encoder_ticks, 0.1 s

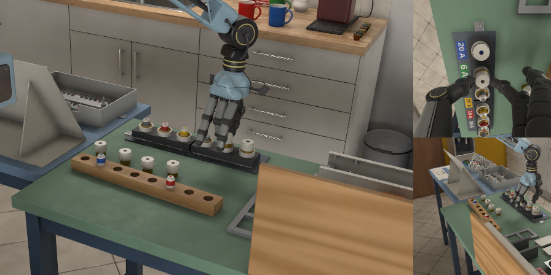R joints -12 84 -45 61 55 59 145, 877 -127 83, -7 -1 -100, -100 -2 7, 28, tips 0 -26 176, 30 94 176, 0 25 178, -30 100 175. Torso joints 782. Camera -410 -792 742, 79 45 -43, 51 -86 5
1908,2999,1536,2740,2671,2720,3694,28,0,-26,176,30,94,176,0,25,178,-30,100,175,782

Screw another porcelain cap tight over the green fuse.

1910,3000,1534,2738,2680,2726,3746,29,0,-27,175,30,94,176,0,25,178,-30,104,173,782
